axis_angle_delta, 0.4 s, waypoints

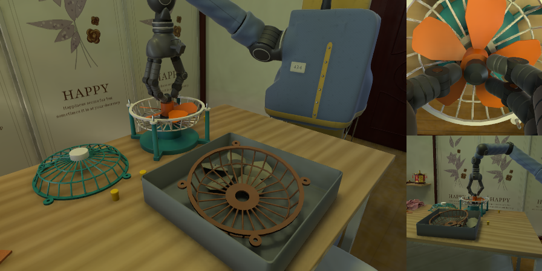R 718 -296 166, 0 0 -100, 97 -24 0, 28, tips 0 -26 176, 15 24 178, -15 24 178. Base. Camera 1295 236 384, -75 -51 -43, -56 83 -1

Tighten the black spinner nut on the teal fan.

position: -0.1 0.0 -0.1; rotation: 0.01 -0.02 1.00 21.5; gripper: 3.1; thumb: 0.0 0.0 0.0; index: 0.0 0.2 0.0; middle: 0.0 0.1 0.0
base: 0.0 0.0 0.0
